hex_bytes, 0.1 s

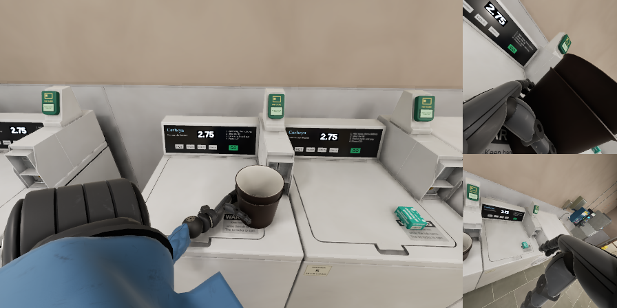R 241 14 156, 0 100 0, 81 0 59, 96, tips 17 -13 122, 29 106 124, 6 107 125, -18 107 121. L 67 578 509, 100 8 -4, -4 -3 -100, 96, tips 17 27 113, 31 -124 111, 6 -123 114, -19 -120 113. Camera 635, 0 56 83, 100 0 0

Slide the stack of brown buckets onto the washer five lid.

8008008008008008000008008008008008008008008008008008008008178658CB8518017A90008008008007FB80880C80080080080080D805
